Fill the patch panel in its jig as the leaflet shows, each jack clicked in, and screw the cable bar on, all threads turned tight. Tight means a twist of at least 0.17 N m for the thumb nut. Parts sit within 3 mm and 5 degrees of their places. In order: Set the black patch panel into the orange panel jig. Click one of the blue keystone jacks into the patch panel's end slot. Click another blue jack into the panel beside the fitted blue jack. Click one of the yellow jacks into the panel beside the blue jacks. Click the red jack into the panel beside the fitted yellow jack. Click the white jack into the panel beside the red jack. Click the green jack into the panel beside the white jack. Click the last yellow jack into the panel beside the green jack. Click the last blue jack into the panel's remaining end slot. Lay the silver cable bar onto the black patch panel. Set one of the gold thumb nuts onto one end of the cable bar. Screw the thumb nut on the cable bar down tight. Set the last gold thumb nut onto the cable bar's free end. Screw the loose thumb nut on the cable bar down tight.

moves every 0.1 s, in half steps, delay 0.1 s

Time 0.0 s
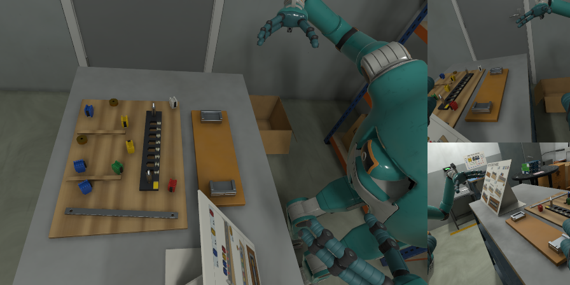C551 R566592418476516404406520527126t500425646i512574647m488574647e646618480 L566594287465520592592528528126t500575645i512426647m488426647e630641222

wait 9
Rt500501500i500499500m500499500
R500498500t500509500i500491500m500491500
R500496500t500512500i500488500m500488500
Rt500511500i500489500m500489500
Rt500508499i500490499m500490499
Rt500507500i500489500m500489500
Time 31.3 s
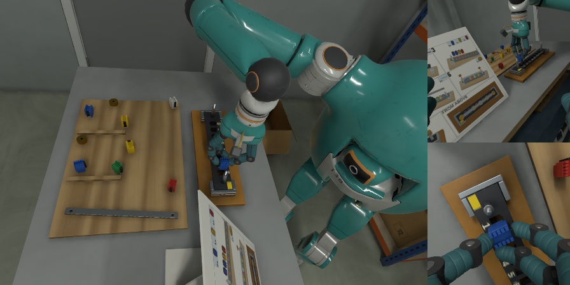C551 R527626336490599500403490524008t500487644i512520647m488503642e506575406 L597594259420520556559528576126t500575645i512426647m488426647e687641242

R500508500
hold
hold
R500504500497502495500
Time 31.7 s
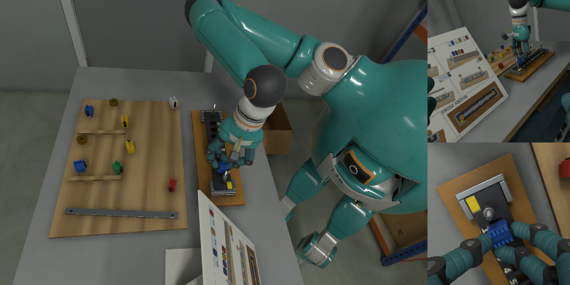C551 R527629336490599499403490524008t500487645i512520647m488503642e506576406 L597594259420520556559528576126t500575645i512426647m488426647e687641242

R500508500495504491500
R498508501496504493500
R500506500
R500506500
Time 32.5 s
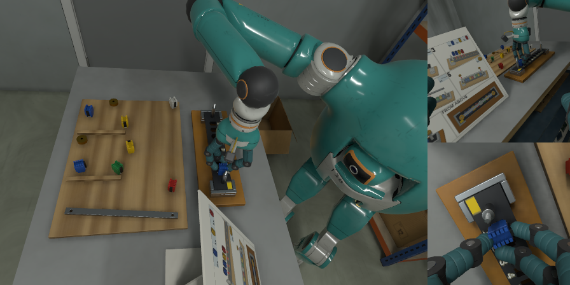C551 R527631336494600497404495527008t500486645i512520647m488503642e506576409 L597594259420520556559528576126t500575645i512426647m488426647e687641242

R500520500
R498522501
R497526502
R497526502
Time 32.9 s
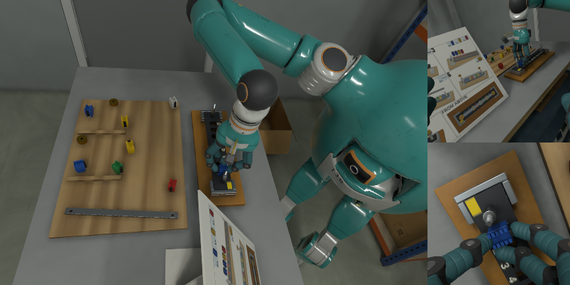C551 R527633336494600497404495527008t500486645i512519646m488503642e506577409 L597594259420520556559528576126t500575645i512426647m488426647e687641242

R497526502t500516493i500482495m500499500
R497526502
hold
R495522503503500498500
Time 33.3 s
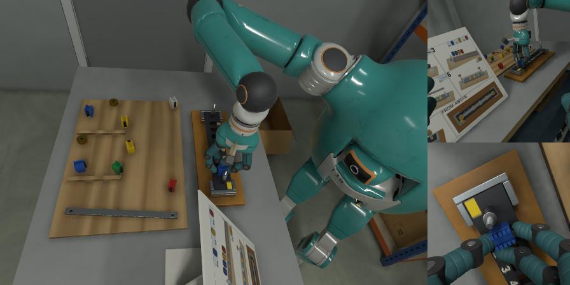C551 R527634336493600496404495527006t500489643i512522647m488503642e506577409 L598594259420520556559528576126t500575645i512426647m488426647e687641242

hold
R495520503
R497512502
R498504501
R498500501
R498498501
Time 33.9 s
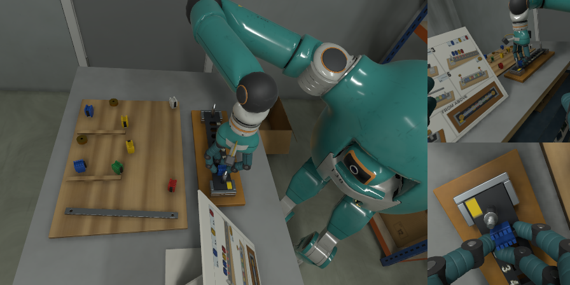C551 R527634336494600496404495526006t500489643i512522647m488503642e506577409 L597594259420520556559528576126t500575645i512426647m488426647e687641242

hold
Rt500510495i500484495
Rt500503499i500494499
Rt500499500i500501500m500501500
Rt500498500i500502500m500503500
Rt500497500i500503500m500504501
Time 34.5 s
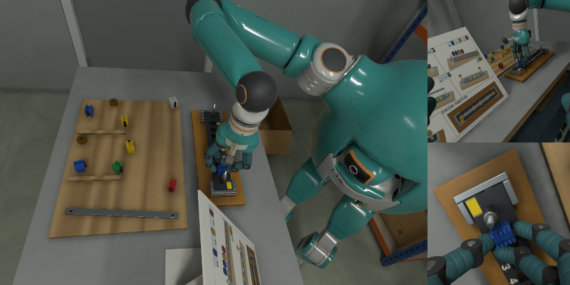C551 R527633336494600497404495527009t500488644i512524648m488503642e506577408 L597594259420520556559528576126t500575645i512426647m488426647e687641241

Rt500496500i500504500m500505501
Rt500491501i500505499m500513503
Ri500501499m500514503
Rt500493501i500497499m500513503
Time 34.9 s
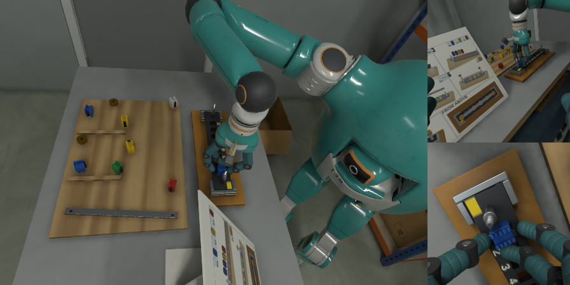C551 R527633336494600497404495527018t500483644i512527648m488508643e506577408 L597594259420520556559528576126t500575645i512426647m488426647e687641242

Ri500495500
R500498500t500495500i500499499m500508501
R500486500t500496500
R499472498
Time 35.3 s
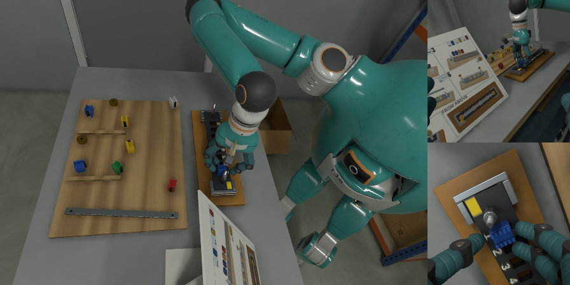C551 R527633336494600497404495527031t500475645i512525647m488522646e506577408 L597594259420520556559528576126t500575645i512426647m488426647e687641242

R499462498i500501500
R496458500m500501500
R478472510500506500500
R456490519500514500500
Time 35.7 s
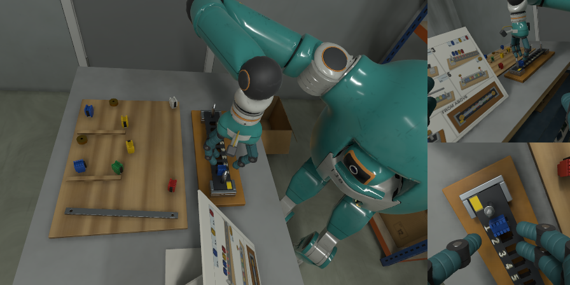C551 R526625337494600497404495527036t500473645i512526646m488526647e506575408 L597594259420520556559528576126t500575645i512426647m488426647e687641242

R428500531502522499500
R401502541501528497500
R389500549501532497500
R386500551502532499500
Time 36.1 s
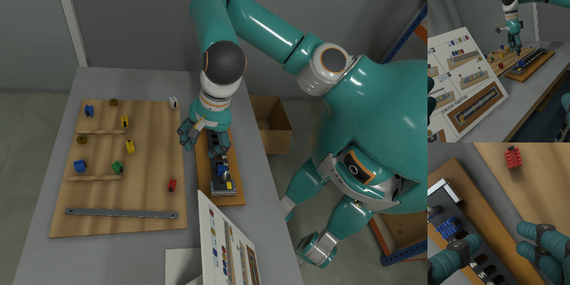C551 R509625344496600498410497544036t500473645i512526646m488526647e510573418 L597594259420520556559528576126t500575645i512426647m488426647e687641242

R383500550502534499500
R383500550500534500500
R386502551500534500500
R384500552500534500500
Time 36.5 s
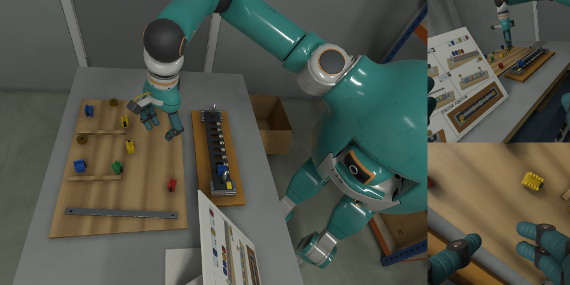C551 R484624355497600500424498565036t500473645i512526646m488526647e514572424 L597594259420520556559528576126t500575645i512426647m488426647e687641242

R383500550502534499500e490506483
R385500549502532499500
R386500546500532500500
R387500548501532502500
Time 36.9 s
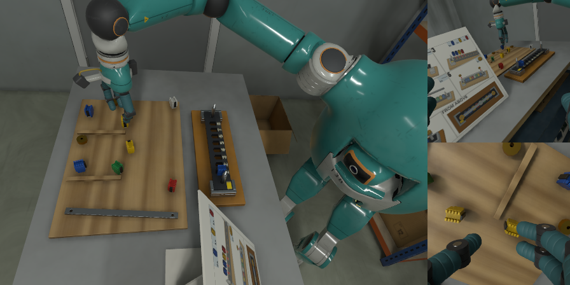C551 R459624366500600500442500582036t500473645i512526646m488526647e511573420 L597594259420520556559528576126t500575645i512426647m488426647e687641242

R397498542501530502500
R413498533501526502500
R435506524501518502500
R460514514501512502500
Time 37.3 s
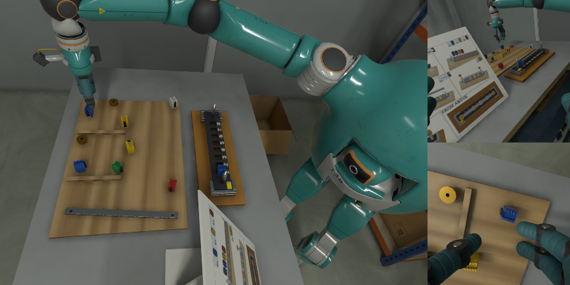C551 R440624375500600500459500591036t500473645i512526646m488526647e506578408 L597594259420521556559528576126t500575645i512426647m488426647e687641242

R478520506501506502500
R491520501
R499514498
R501506497
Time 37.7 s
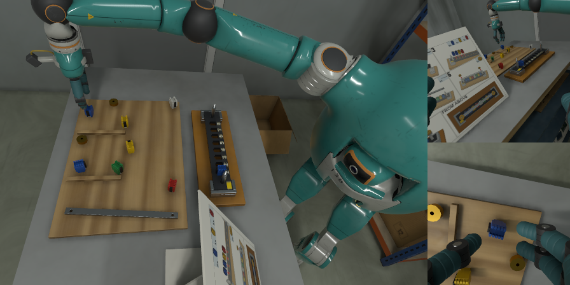C551 R434629377500600500464500593036t500473645i512526646m488526647e504581401 L597594259420520556559528576126t500575645i512426647m488426647e687641242

hold
R500500500
hold
R500508500
R501520497499502498500
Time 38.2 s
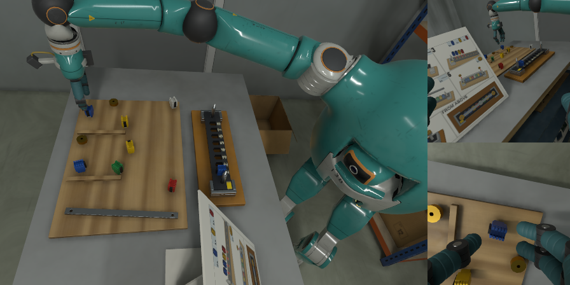C551 R434629377500600500464500593036t500473645i512526646m488526647e504581402 L597594259420520556559528576126t500575645i512426647m488426647e687641242

R501522497
R501514497
R501514497
R500520500t500501500i500499500m500498500
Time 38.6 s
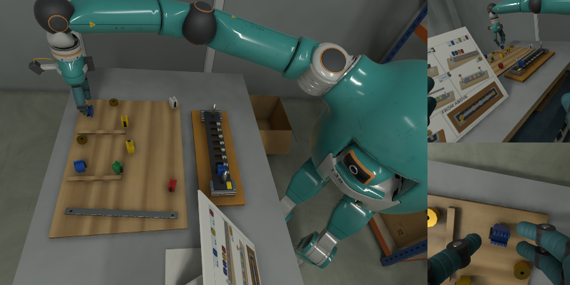C551 R434633376501600500465501594036t500473645i512526646m488526647e504582402 L597594259420520556559528576126t500575645i512426647m488426647e687641242

R500524500t500509500i500490500m500490500
R500522500t500502500i500498500m500498500
R500514500m500499500
Rt500504500i500495500m500495500
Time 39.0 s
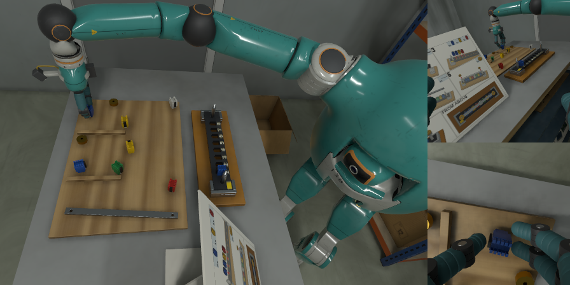C551 R434637376501600500465501594026t500478645i512521647m488520647e504584403 L597594259420520556559528576126t500575645i512426647m488426647e687641242

Rt500504500i500495500m500495500
Ri500495500
Rt500505500i500495500m500496500
Rt500506498i500496498m500495498
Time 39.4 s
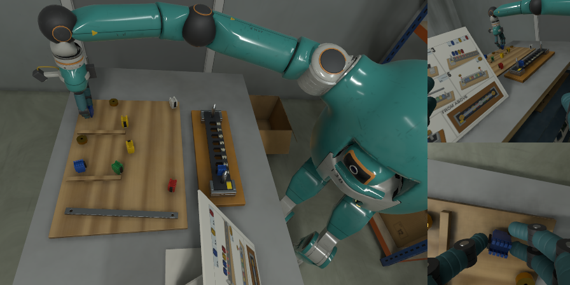C551 R434638376501600500465501594021t500480645i512518647m488518647e504584403 L597594259420520556559528576126t500575645i512426647m488426647e687641242

Rt500512495i500492497m500490496
R500502500t500516493i500489495m500486494
Rm500485494
R500500500i500493498m500482494
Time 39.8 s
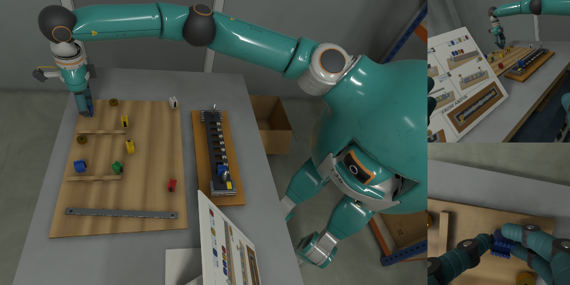C551 R434638376501600500465501594013t500484644i512511644m488518647e504584403 L597594259420520556559528576126t500575645i512426647m488426647e687641242

R500498500m500481493
R500490500m500480493
R500476500t500513495i500498500
R505456497500502500500
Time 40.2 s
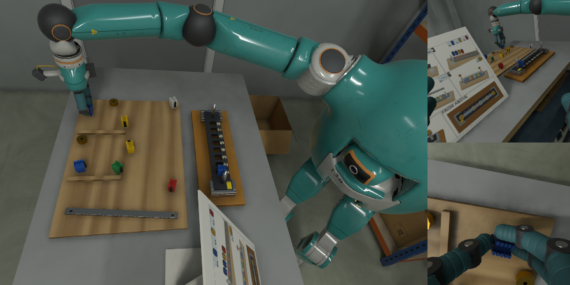C551 R434637376501600500465501594009t500486644i512504642m488519647e504584403 L597594259420520556559528576126t500575645i512426647m488426647e687641242

R513438495500506500500
R536440486500516500500m500478492
R562458475502530499500
R587480467502542499500
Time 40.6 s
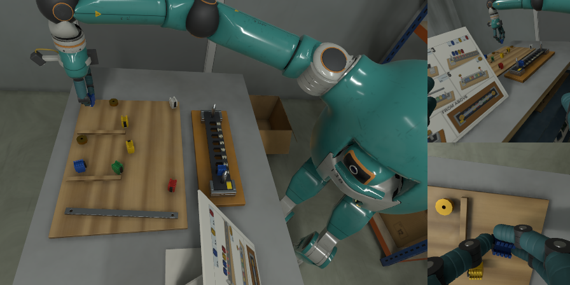C551 R440625374500600500473500596008t500486644i512503642m488519647e505579405 L597594259420520556559528576126t500575645i512426647m488426647e687641242

R604494460502548499500
R612500458503552498500
R614502454502554496500
R613502455501554497500
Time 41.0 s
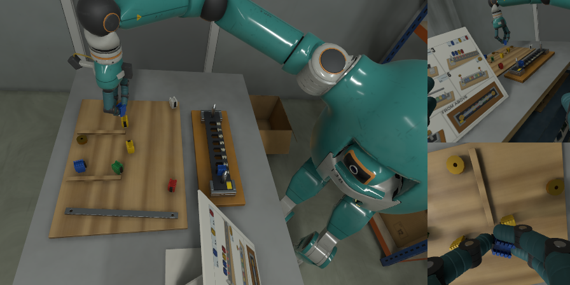C551 R462623365501600503509497600008t500486644i512503642m488519647e510575418 L597594259420520556559528576126t500575645i512426647m488426647e687641242

R613502455501552497500
R613500455501552495500
R613500455501554495500
R613500455501554495500
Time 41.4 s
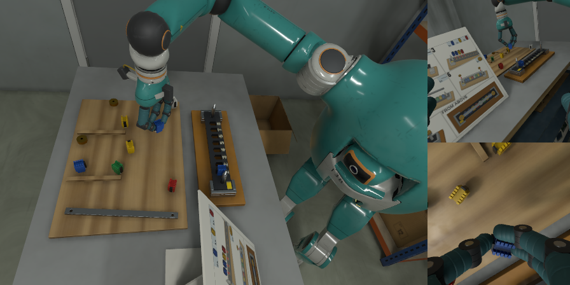C551 R486623356503600504546495588008t500486644i512503642m488519647e513572422 L597594259420520556559528576126t500575645i512426647m488426647e687641242

R614502454500554493500e495494487
R611500456500552493500
R606500456500550496500
R590502464500542496500
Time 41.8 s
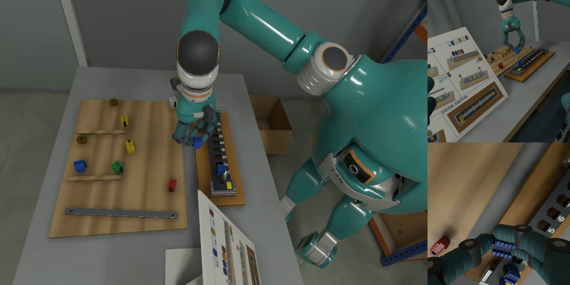C551 R507623348507600503574493567008t500486644i512503642m488519647e512571420 L597594259420520556559528576126t500575645i512426647m488426647e687641242

R567502472500532496500
R539510484500518496500
R517522493
R503526498499502498500m500477491
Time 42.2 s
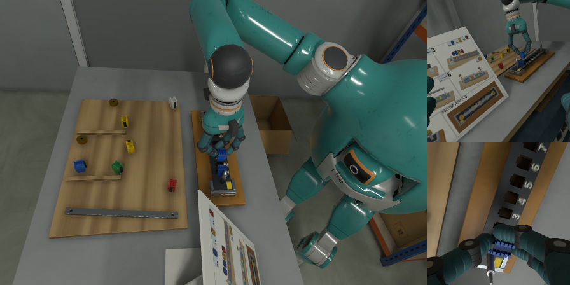C551 R523625342510600502587491548008t500486644i512503642m488519647e509573415 L597594259420520556559528576126t500575645i512426647m488426647e687641242

R500524500
R501516502
R500506500
hold
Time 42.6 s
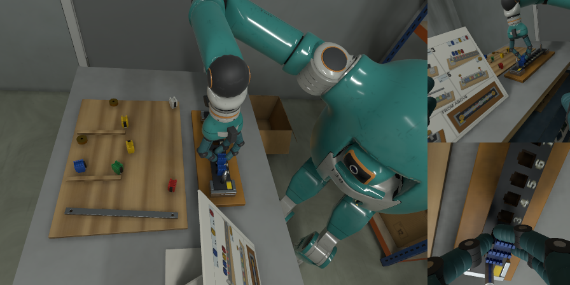C551 R523629342510599501588490547008t500486644i512503642m488519647e509574415 L597594259420520556559528576126t500575645i512426647m488426647e687641242

hold
R500500500499498498500
R500502500499496498500t500512496
R498506501
R500506500
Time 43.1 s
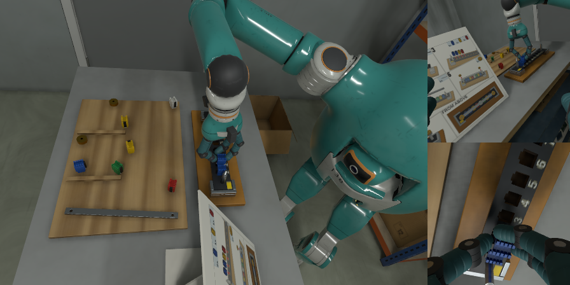C551 R523629342511599501587490548008t500486644i512503642m488519647e509574415 L597594259420520556559528576126t500575645i512426647m488426647e687641242

R500506500
R500506500
R500508500
R500512500
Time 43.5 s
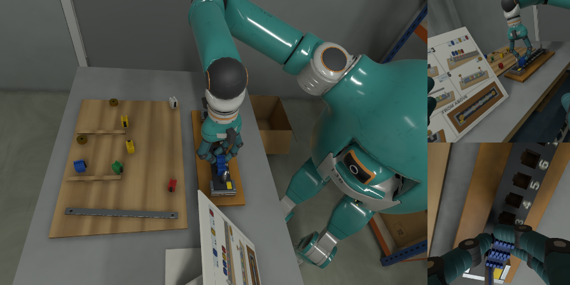C551 R523630342511599501587490549009t500485645i512503642m488518647e509574415 L597594259420520556559528576126t500575645i512426647m488426647e687641242

R500516500
R500518500
R500522500
R498526501
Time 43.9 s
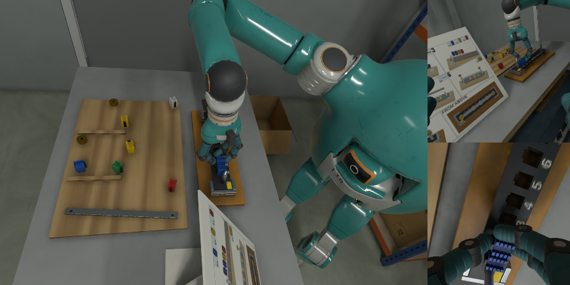C551 R523632342511599501587490549008t500486645i512503642m488519647e509574415 L597594259420520556559528576126t500575645i512426647m488426647e687641242

R498526501
R498526501t500515493m500481494
hold
R499522503
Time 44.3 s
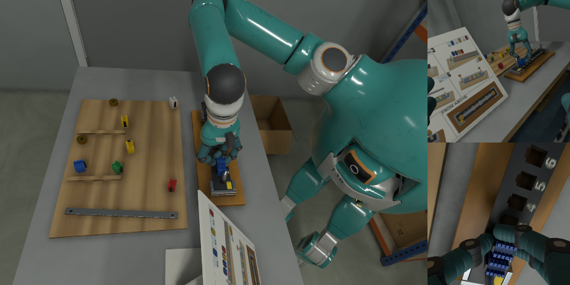C551 R523634342511599500587490549008t500487644i512503642m488520647e509575415 L597594259420520556559528576126t500575645i512426647m488426647e687641242

hold
hold
R501512502
R500504500
R500500500
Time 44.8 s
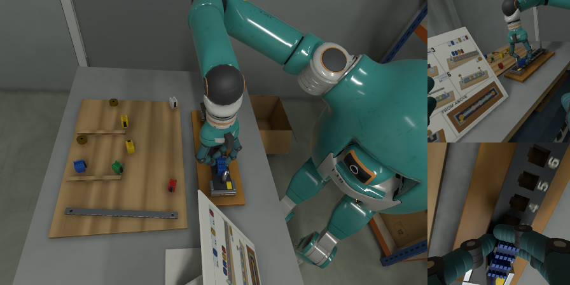C551 R522634341511599500587490549007t500489642i512503642m488522647e509575415 L597594259420520556559528576126t500575645i512426647m488426647e687641242

R500496500
hold
R500500500t500509496m500483495
Rt500503499m500494499
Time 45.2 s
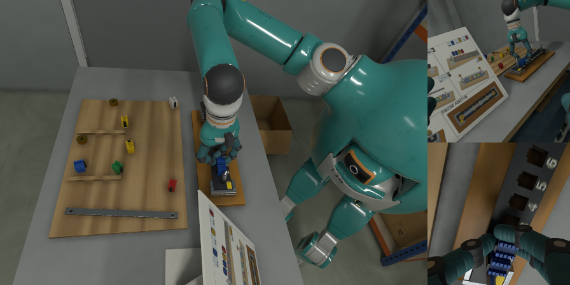C551 R522633341511599501587490549007t500489643i512503642m488522648e509575415 L597594259420520556559528576126t500575645i512426647m488426647e687641242

Rt500499500i500501500m500501500
Rt500498500i500502500m500502500
R500502500t500497499i500504500m500503499
Rt500496499i500505500m500504499
Rt500492501i500513503
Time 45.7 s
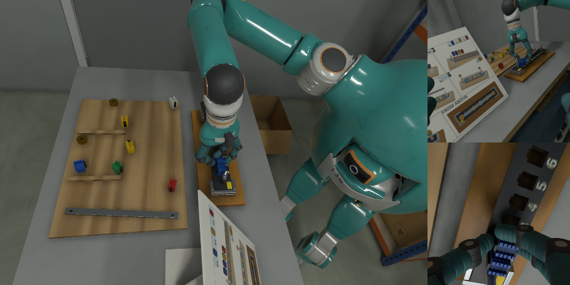C551 R522633341511599501587490549011t500487643i512504642m488524648e509575415 L597594259420520556559528576126t500575645i512426647m488426647e687641242

Rt500493502i500514504m500501499
Rt500494502i500512503m500497499
Ri500508502m500496499
R500498500t500494501i500508501m500500499
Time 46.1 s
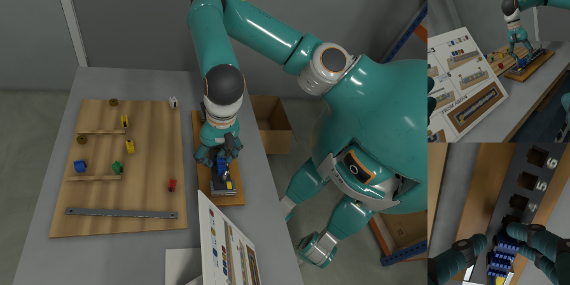C551 R522634341511599501587490549025t500479644i512516645m488527647e509575415 L597594259420520556559528576126t500575645i512426647m488426647e687641242

R500486500m500501500
R500474500
R500462500
R496458500500498500500
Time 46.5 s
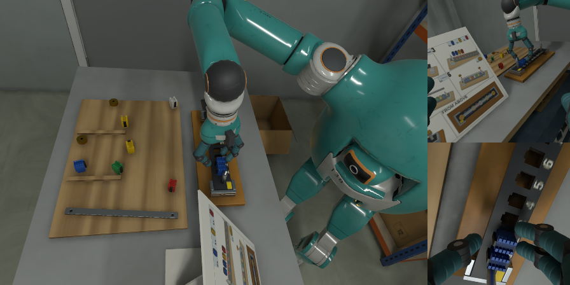C551 R522631341511599501587490549035t500474645i512525646m488525647e509574415 L597594259420520556559528576126t500575645i512426647m488426647e687641242

R481470504500488500500
R462490506501476502500
R433498512500460504500
R408500517499444505500
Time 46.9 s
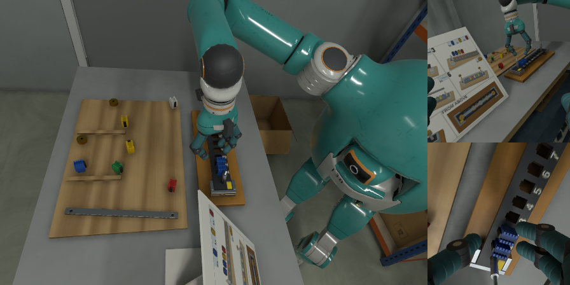C551 R518624342510599502582491556036t500473645i512525646m488526647e509573415 L597594259420520556559528576126t500575645i512426647m488426647e687641242

R393500519497434506500
R388502519497430506500
R387502520497428506500e500500500
R387500520495430507500
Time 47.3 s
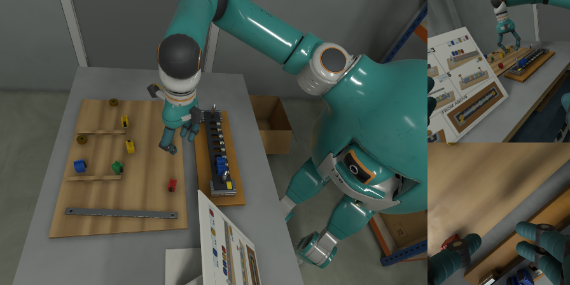C551 R496624346505600503549495587036t500473645i512525646m488526647e509574416 L597594259420520556559528576126t500575645i512426647m488426647e687641242

R395498518495436507500
R411502515496444505500
R439510510498460504500
R466520506499478503500
